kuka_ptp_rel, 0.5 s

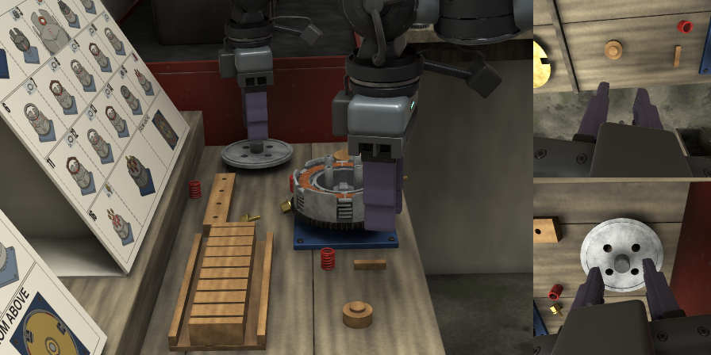R joints 8 2 -5 70 -14 -77 8, 461 -217 61, 0 0 -100, 17 -99 0, 46. L joints -20 3 -7 107 -8 -87 1, 309 200 119, 0 0 -100, -26 -97 0, 30. Torso joints 786. Base. Camera 374 922 468, 6 -92 -40, -100 -4 -5

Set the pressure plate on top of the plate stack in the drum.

R: PTP_REL {A1 0.94, A2 0.19, A3 -0.77, A4 -3.45, A5 0.67, A6 2.51, A7 0.02}
R: GRIP(40.2)
